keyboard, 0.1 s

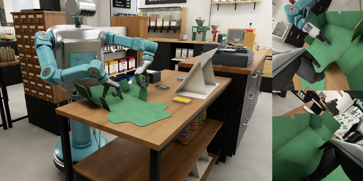R -130 413 1144, 0 100 -2, 83 1 56, 73, tips 16 -13 121, 15 107 123, 6 44 74. L 49 335 1170, 28 96 -4, 75 -19 64, 10, tips 15 -28 123, 16 -61 124, 6 -44 73. Base. Camera 425, 0 30 95, 100 0 0

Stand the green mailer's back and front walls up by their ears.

R> x15 L> f12 x7 thumb 1 -8 -2 index 2 9 -2 middle 0 0 -2
